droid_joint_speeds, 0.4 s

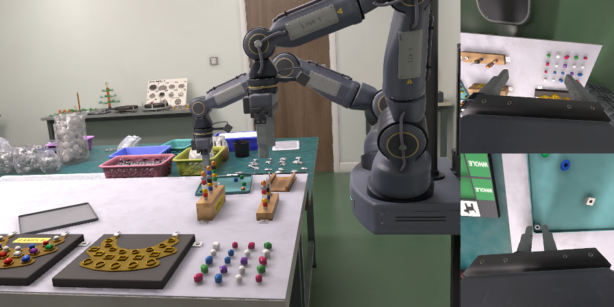R joints -8 65 -19 47 -3 69 -8, 657 -207 892, 0 0 -100, -16 99 0, 19. L joints -6 0 -14 105 -21 73 -2, 363 330 1080, 0 0 -100, 0 100 0, 110. Torso joints 525. Base. Camera 208 1390 1297, 22 -95 -21, -98 -20 -8

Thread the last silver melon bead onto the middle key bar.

[0.01, 0.04, 0.00, 0.01, 0.00, -0.05, 0.01, 0.83, 0.00, 0.00, 0.00, 0.00, 0.00, 0.00, 0.00, 0.00, 0.000, 0.000, 0.000, 0.000]
